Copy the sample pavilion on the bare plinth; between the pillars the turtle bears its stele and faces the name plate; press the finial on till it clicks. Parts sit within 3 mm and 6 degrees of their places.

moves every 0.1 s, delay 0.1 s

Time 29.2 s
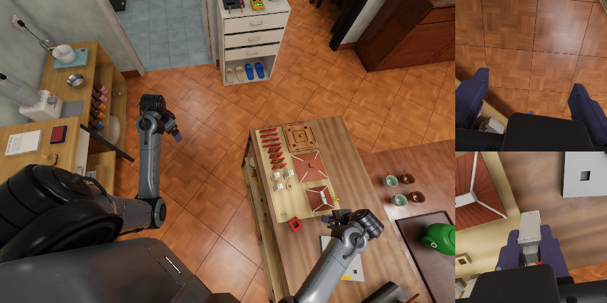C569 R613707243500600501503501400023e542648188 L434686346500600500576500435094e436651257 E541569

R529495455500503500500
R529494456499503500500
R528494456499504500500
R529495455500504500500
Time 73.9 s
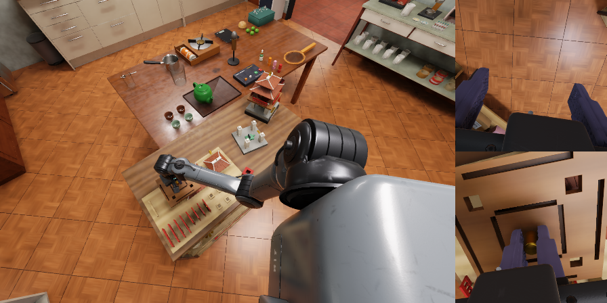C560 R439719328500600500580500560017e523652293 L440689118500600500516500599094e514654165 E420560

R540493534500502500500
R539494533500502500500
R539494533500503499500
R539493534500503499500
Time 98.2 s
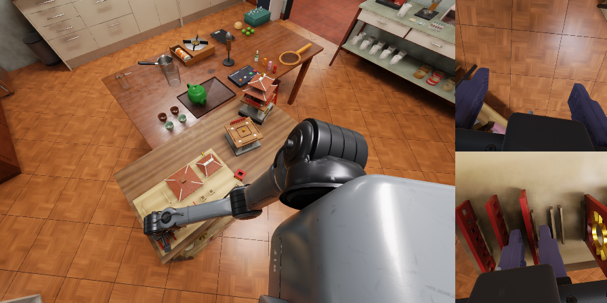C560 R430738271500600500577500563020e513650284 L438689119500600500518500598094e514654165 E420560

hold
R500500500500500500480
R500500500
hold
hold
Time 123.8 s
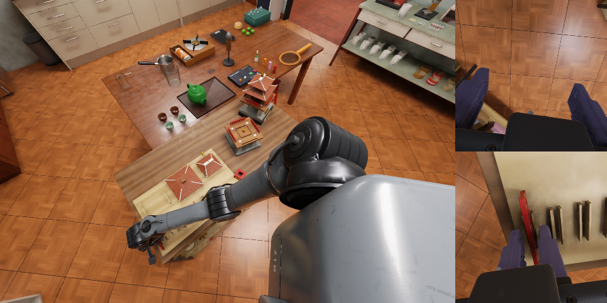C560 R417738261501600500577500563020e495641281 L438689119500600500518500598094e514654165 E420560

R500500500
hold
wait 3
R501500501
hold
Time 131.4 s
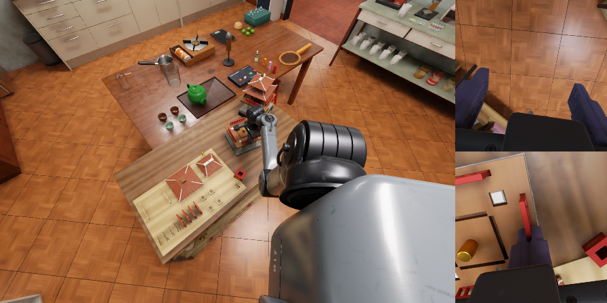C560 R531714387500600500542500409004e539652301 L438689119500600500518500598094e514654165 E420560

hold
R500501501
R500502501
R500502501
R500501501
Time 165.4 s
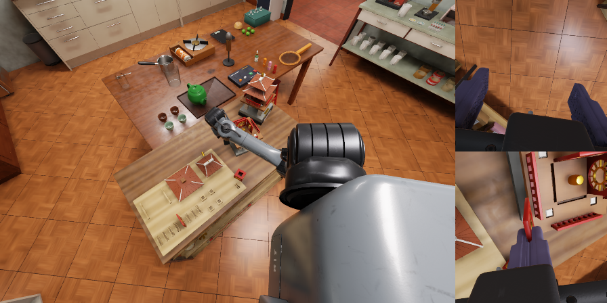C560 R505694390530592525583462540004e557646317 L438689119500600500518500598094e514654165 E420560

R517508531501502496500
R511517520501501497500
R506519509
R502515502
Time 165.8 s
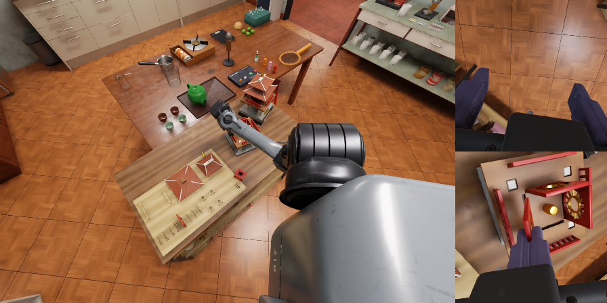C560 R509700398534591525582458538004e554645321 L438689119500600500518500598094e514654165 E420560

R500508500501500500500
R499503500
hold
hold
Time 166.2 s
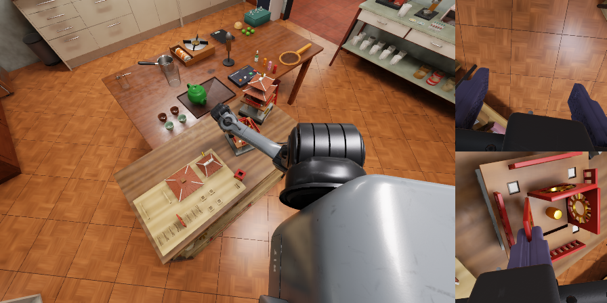C560 R509702398534590526582458538004e554645320 L438689119500600500518500598094e514654165 E420560

hold
R501503500
R502505500
R501505500
R500504500499500501500
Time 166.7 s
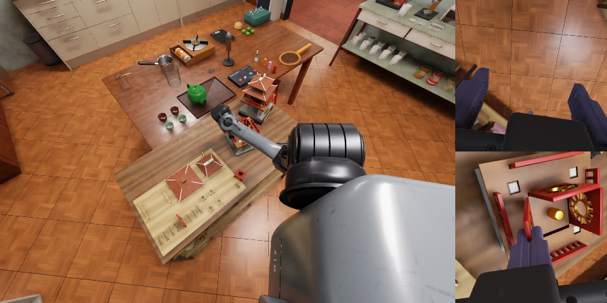C560 R509704398534590526582458538004e554645320 L438689119500600500518500598094e514654165 E420560

R501501501496500507500
R504498502494500513500
R506498502493500516500
R507499502493500516500
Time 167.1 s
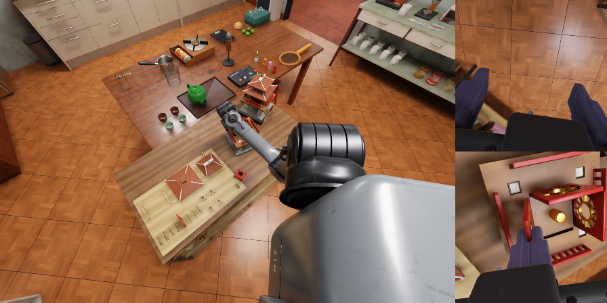C560 R511703399515597517589479541004e548649311 L438689119500600500518500598094e514654165 E420560

R508500502493500516500
R508501501493500515500
R505502500494500510500
R502502500496500504500
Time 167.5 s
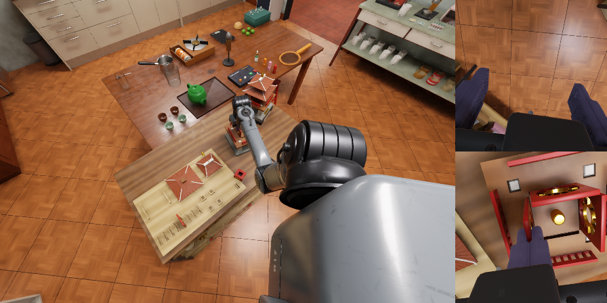C560 R514704399497600508591499542004e534651306 L438689119500600500518500598094e514654165 E420560

R501502501496500499500
R500502502495500498500
R499501502495500498500
R499501502497500498500
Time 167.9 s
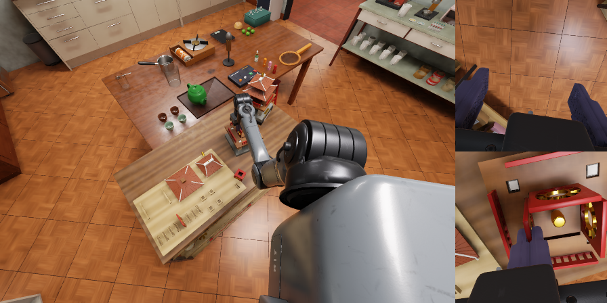C560 R514705400500600501590500543004e534650310 L438689119500600500518500598094e514654165 E420560

R500502502498500499500
R500503502
hold
hold
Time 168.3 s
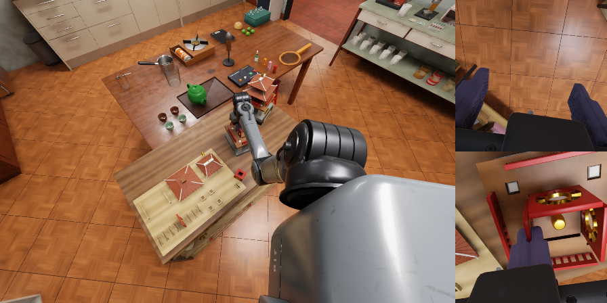C560 R514705401500600499590500543004e533649312 L438689119500600500518500598094e514654165 E420560

hold
R501501500501500500510
R501501500501500500506
hold
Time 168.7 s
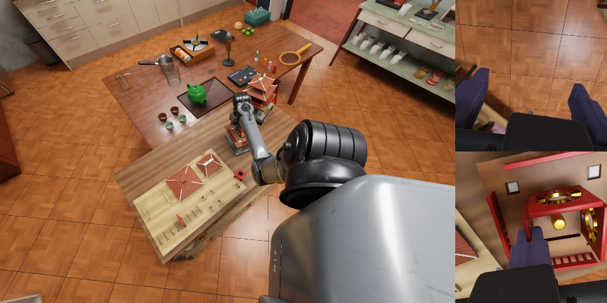C560 R514706401500600500590500543013e534649312 L438689119500600500518500598094e514654165 E420560

hold
hold
hold
hold
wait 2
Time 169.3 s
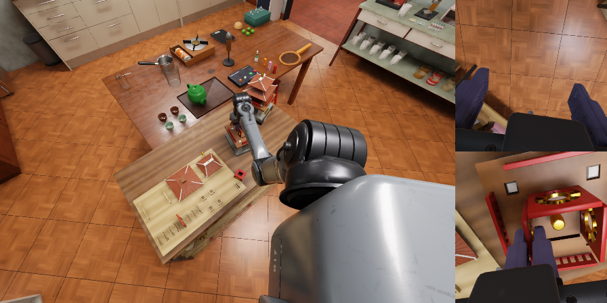C560 R514706401500600500590500543009e534649312 L438689119500600500518500598094e514654165 E420560

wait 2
Re498498506
hold
R499499500
Re497497508
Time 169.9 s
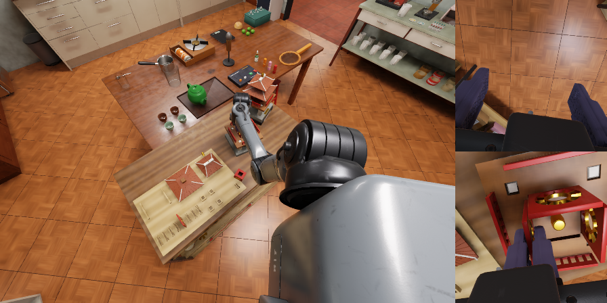C560 R514706401500600500590500543009e533649313 L438689119500600500518500598094e514654165 E420560

hold
R499496500500500500513e499497508
R500486499
R499476499
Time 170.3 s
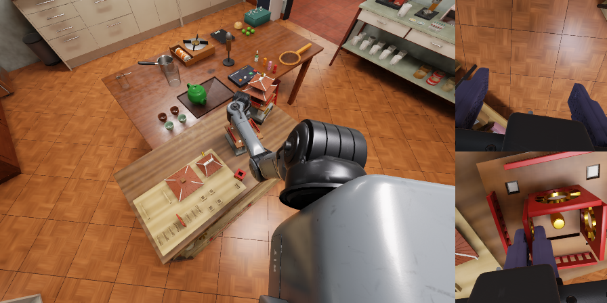C560 R514703401499600501590500543009e533648317 L438689119500600500518500598094e514654165 E420560

R496474493
R490478484500500501500
R482487471502499503500
R475497461503498503500e513508476
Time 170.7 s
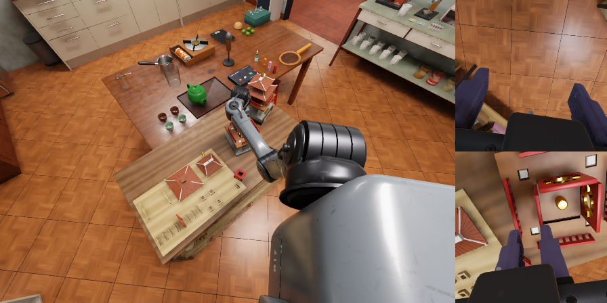C560 R510693394498600503590501543022e540649313 L438689119500600500518500598094e514654165 E420560

R472505455502497503500e511507474
R472507456502497503500
R473509456501497502500
R473509456501497501500
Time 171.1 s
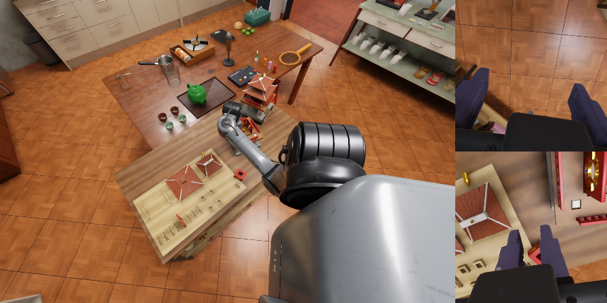C560 R496696371494600506588503548022e545652301 L438689119500600500518500598094e514654165 E420560

R473509456501498501500
R473509456501498501500
R473508456500497501500
R473509456500497500500
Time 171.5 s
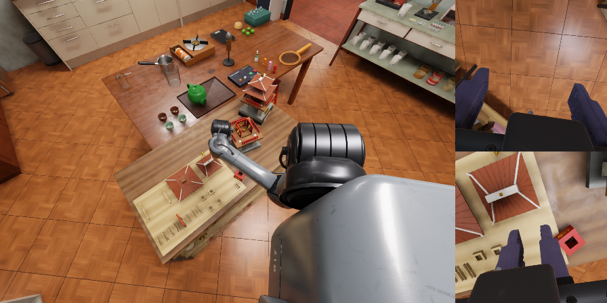C560 R484700351493599507586503551022e549653293 L438689119500600500518500598094e514654165 E420560

R473509456500497500500
R473508456499497500500
R473508456499497500500e498500505
R473508456499498499500e494500507
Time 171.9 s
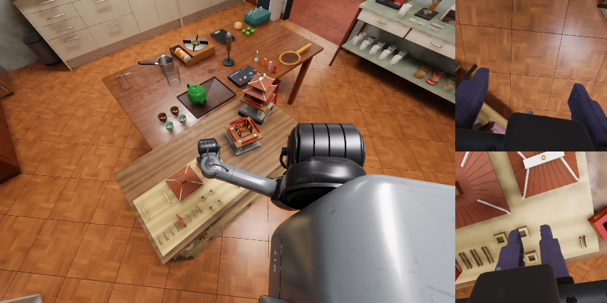C560 R473704334493600507584502554022e550653293 L438689119500600500518500598094e514654165 E420560

R473508456499498499500e490500505
R474509456499497499500e485501503
R474509455498497499500
R473508455498497498500
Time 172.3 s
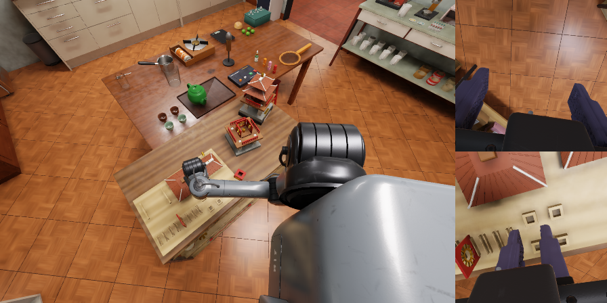C560 R462708314495600505582501557022e544653295 L438689119500600500518500598094e514654165 E420560

R473508455498497498500
R474508456498497498500
R474509455497497498500
R475511457497498499500
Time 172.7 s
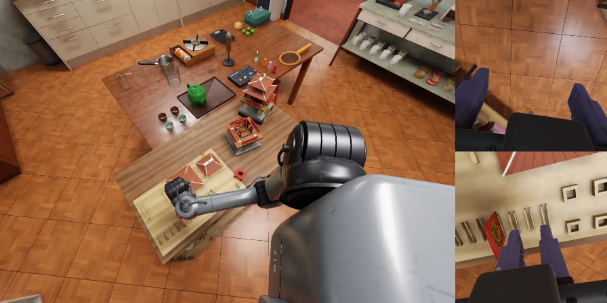C560 R450712294499600502579500561022e532653291 L438689119500600500518500598094e514654165 E420560

R479514464498498499500
R485517474499498499500
R492517487
R498514496
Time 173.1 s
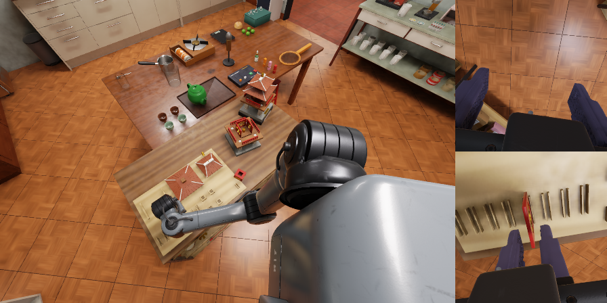C560 R443719282500600500578500563022e524652278 L438689119500600500518500598094e514654165 E420560

R501507500
hold
hold
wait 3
Re504501506
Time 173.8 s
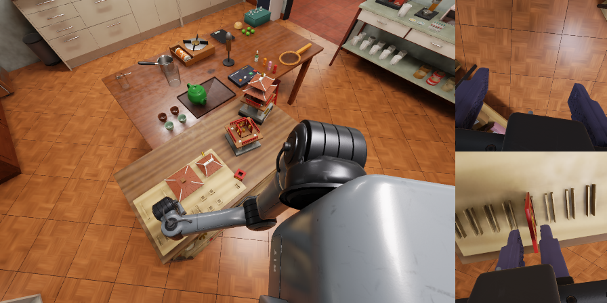C560 R443721282500600500578500563022e525652276 L438689119500600500518500598094e514654165 E420560

Re507502509
Re508502508
R500504500
R500513500e503500494
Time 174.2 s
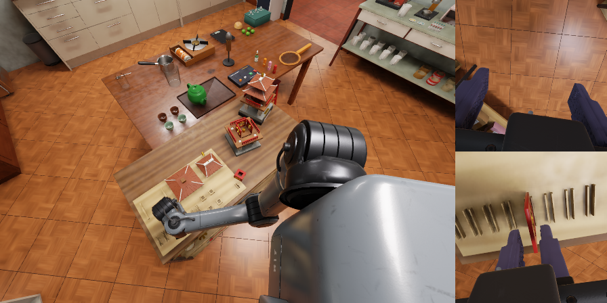C560 R443721282500600501578500563022e527653278 L438689119500600500518500598094e514654165 E420560

R500519500e501499491
R501517500
R500511499
R500505500
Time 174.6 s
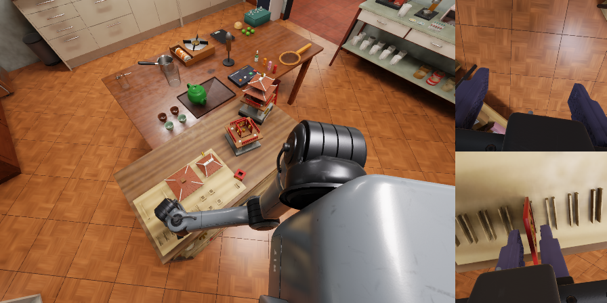C560 R443728282500600500578500563022e527652275 L438689119500600500518500598094e514654165 E420560

hold
R500500500
hold
R500500500500500500478
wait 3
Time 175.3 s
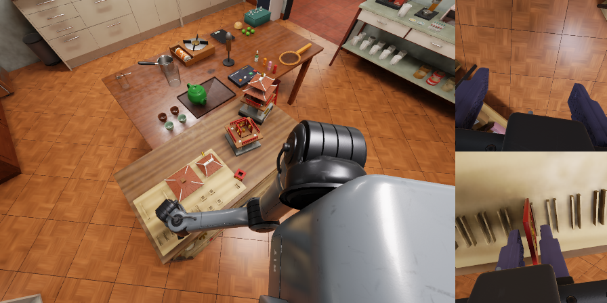C560 R443729282500600500578500563022e527652275 L438689119500600500518500598094e514654165 E420560

hold
hold
hold
hold
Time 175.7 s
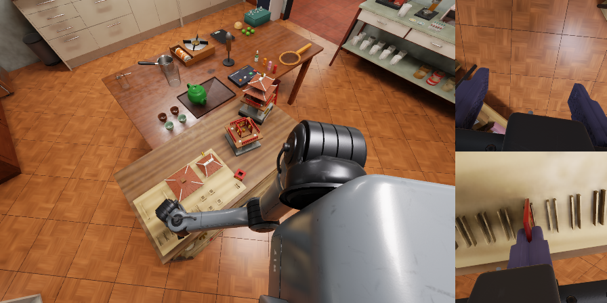C560 R443729282500600500578500563004e527652275 L438689119500600500518500598094e514654165 E420560

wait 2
R500489500
R501479502
R506477512501497500500
R511478523502493500500
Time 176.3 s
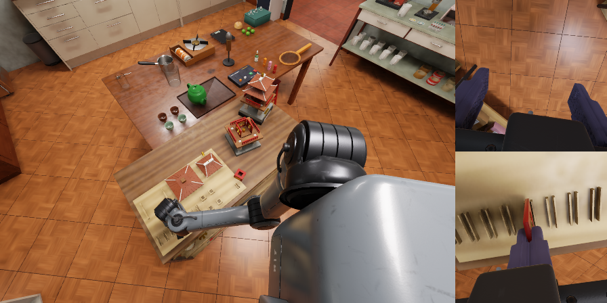C560 R443723283499600501577500563004e530653280 L438689119500600500518500598094e514654165 E420560

R517481535503490500500
R521483542504488500500
R523484546504486500500
R523485546505486500500
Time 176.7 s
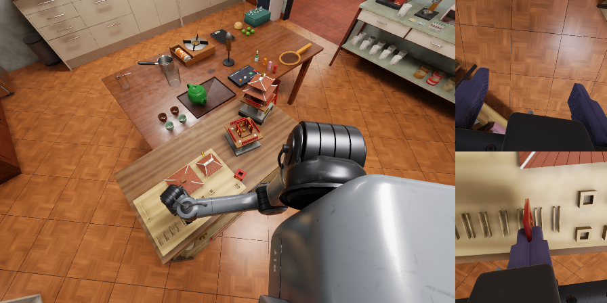C560 R451714299498600506566497575004e540654291 L438689119500600500518500598094e514654165 E420560

R524485545505487500500
R525485545505487499500
R525485545505486499500
R526485544506486499500
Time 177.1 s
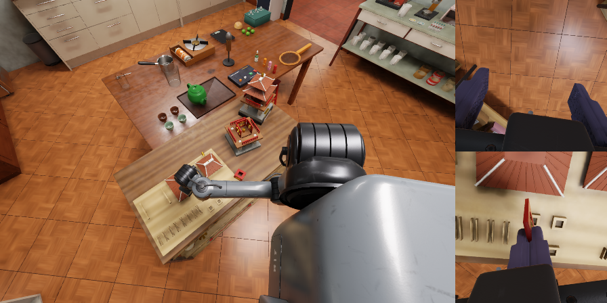C560 R462707320497599512548491587004e552652296 L438689119500600500518500598094e514654165 E420560

R528485542506487499500
R529485542505487499500
R530485541505486498500
R531485540506486498500
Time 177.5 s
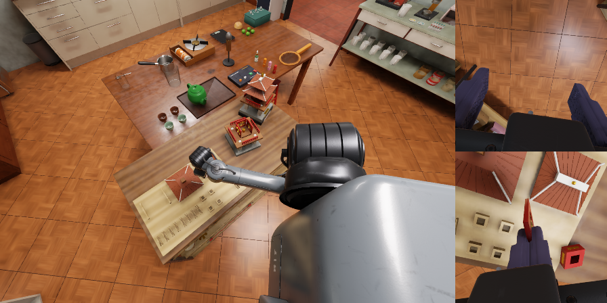C560 R475700339495598519528483594004e561651293 L438689119500600500518500598094e514654165 E420560

R533484540506487498500
R533484538506487497500
R534484537506487497500
R535484537506487497500
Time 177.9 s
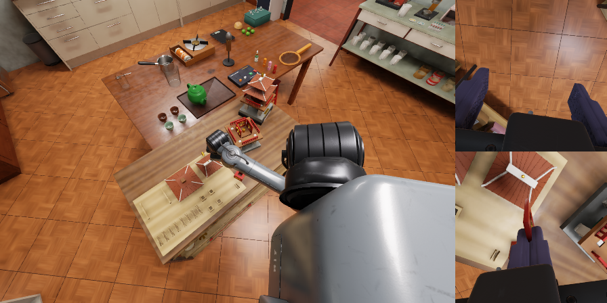C560 R490693356494596526507474596004e562651284 L438689119500600500518500598094e514654165 E420560

R536484536506487497500
R537484535507487497500
R538484534507487496500
R538485534506488496500
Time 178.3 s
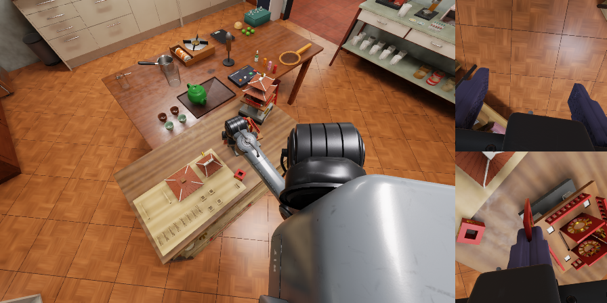C560 R508685374491593534484465592004e551653275 L438689119500600500518500598094e514654165 E420560

R538485534506488496500
R537487532506488495500
R532495526505490496500
R524505520504493497500
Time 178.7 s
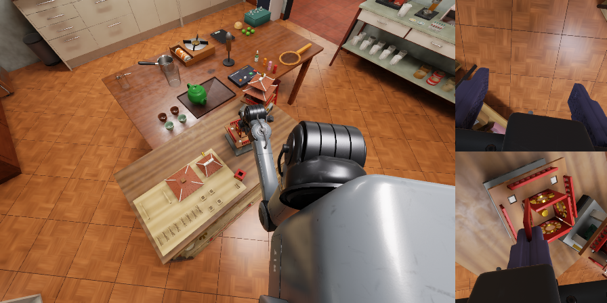C560 R523680386490591540467459585004e532653278 L438689119500600500518500598094e514654165 E420560

R512521511502496498500
R504533504501499499500
R500538500e502500493
R499536499e499500494
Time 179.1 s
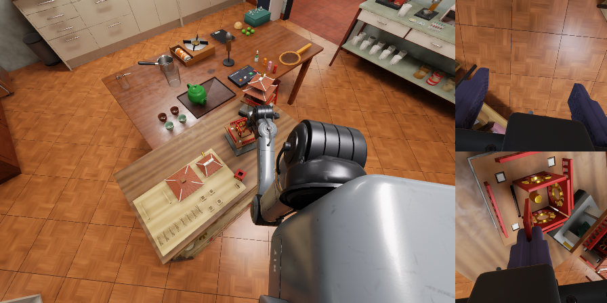C560 R528693390490590541462458582004e531653278 L439689119500600500518500598094e514654165 E420560

R498527500e502500497
R500518500e503500499
R500508500e500500499
R499502500
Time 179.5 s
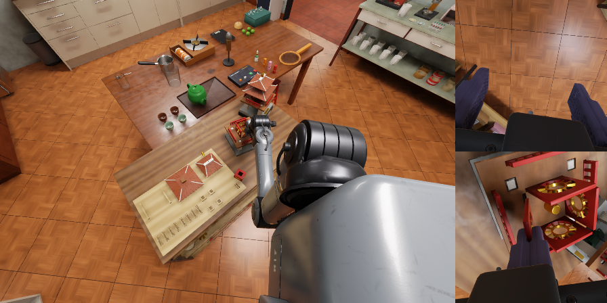C560 R528702390491590542462458582004e532653277 L438689119500600500518500598094e514654165 E420560

hold
hold
hold
R500503501
R500506503
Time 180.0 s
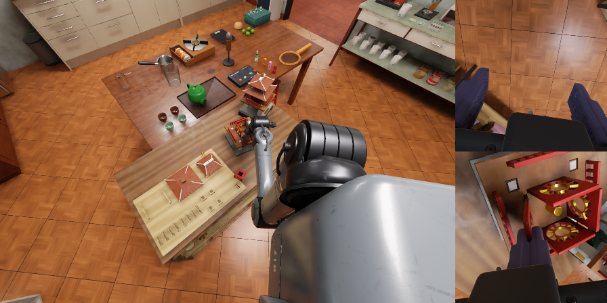C560 R528702390490590542462458582004e532653277 L438689119500600500518500598094e514654165 E420560

R501505502500499500500
R500503500499499500500
R498501502493500497500
R497499505487500494500
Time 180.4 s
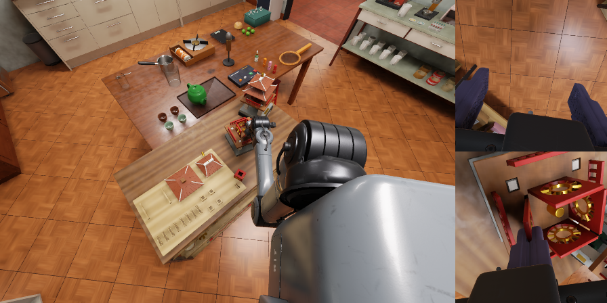C560 R527704391492592538461462584004e534654280 L438689119500600500518500598094e514654165 E420560

R497499506484500492500
R496499505483500492500
R495500506483500493500
R495500506484500494500
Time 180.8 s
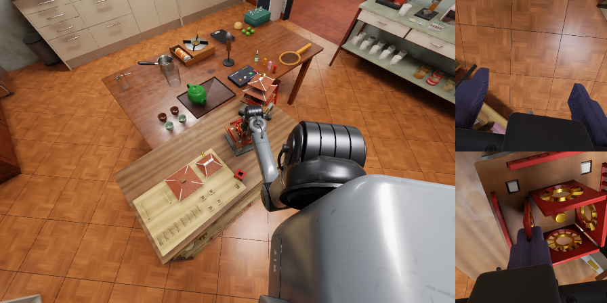C560 R526703394502599517458486590004e542653298 L438689119500600500518500598094e514654165 E420560

R496500504489500496500
R499501502495500500500
R501502501498500503500
R501502501498500504500
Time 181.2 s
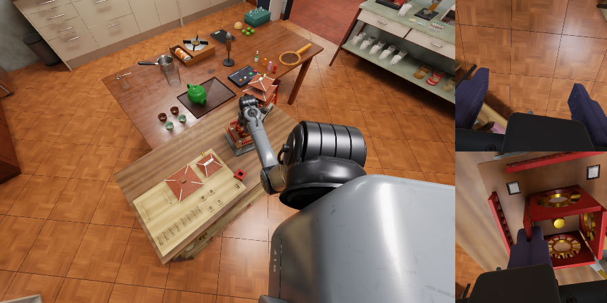C560 R525704395505600502458500591004e540651305 L438689119500600500518500598094e514654165 E420560

R502502501498500504500
R502502501498500503500
R502503501499500502500
R501503502
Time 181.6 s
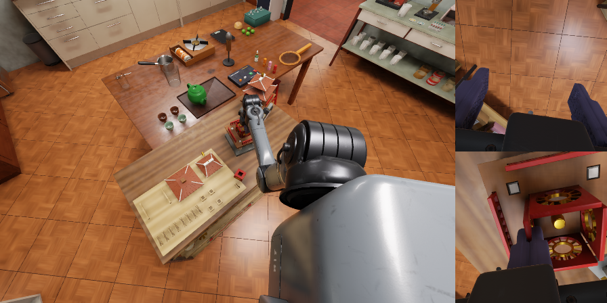C560 R526705396500600500457500591004e537651306 L438689119500600500518500598094e514654165 E420560

hold
hold
hold
R501500500501500500510
R501500500501500500506
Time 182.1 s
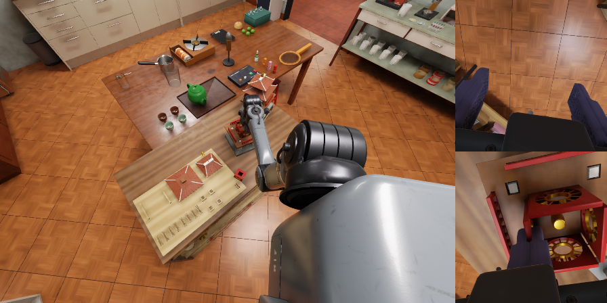C560 R526705396500600500457500591004e537651306 L438689119500600500518500598094e514654165 E420560

hold
R500500501
hold
hold
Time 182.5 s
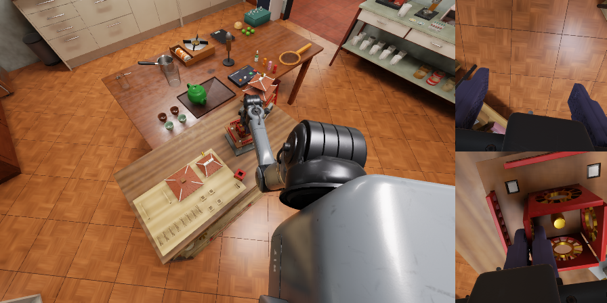C560 R526705396500600500458500591009e537651306 L438689119500600500518500598094e514654165 E420560

hold
hold
hold
R500500500500500500511
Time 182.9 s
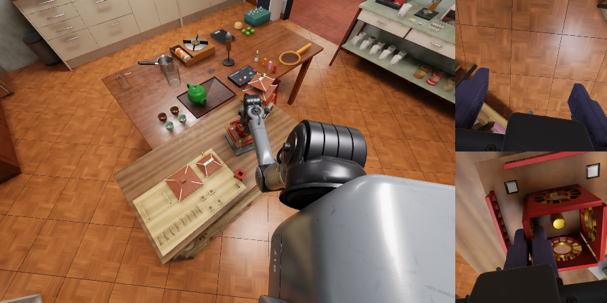C560 R526705397500600500458500591009e537651306 L438689119500600500518500598094e514654165 E420560

hold
hold
hold
hold
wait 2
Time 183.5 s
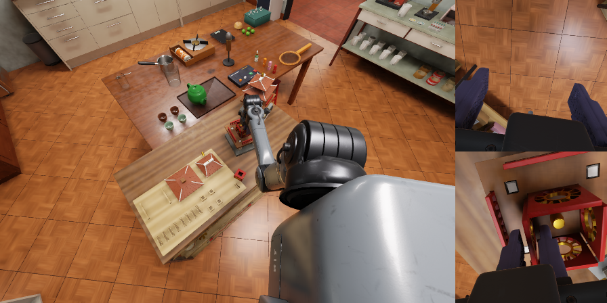C560 R526705397500600500458500591020e537651306 L438689119500600500518500598094e514654165 E420560

hold
R500498500 L500498500
R500491500e500491501 L500491500e500491500
R500483500e500482501 L500483500e500482500
R500479500e500478501 L499479500e500478500
R500482499e500479500 L500482500e500479500
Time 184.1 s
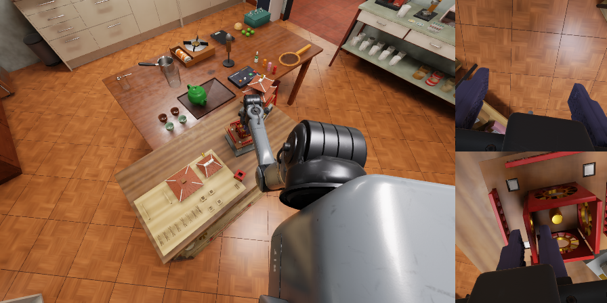C560 R524704402500600500458500591020e535650312 L435688125500600500518500598094e511652171 E420560

R500487500e500485500 L500487500e501485500
R500495500
hold
hold
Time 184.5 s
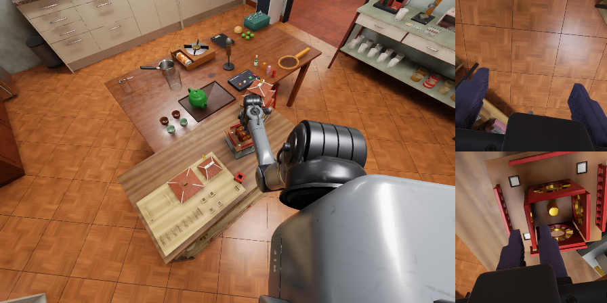C560 R524710399500600500458500591020e535656309 L436694122500600500518500598094e511658168 E420560

hold
hold
R492496495500500500520
R483493488500499500500
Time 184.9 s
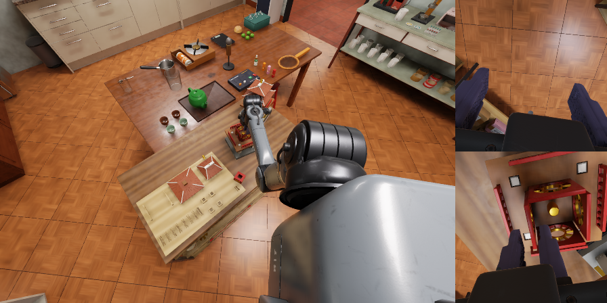C560 R523709398500600500458500591020e535656308 L436694122500600500518500598094e511658168 E420560

R472499479500498500500
R463507473499497500500
R458512469499496500500
R457513469500496500500
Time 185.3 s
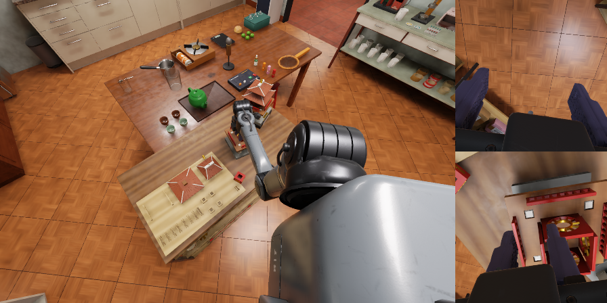C560 R507711387500600500454500589040e534657301 L436693122500600500518500598094e511658168 E420560

R457513469500497500500
R457512470500497500500
R457512470500497500500
R457513469500496501500
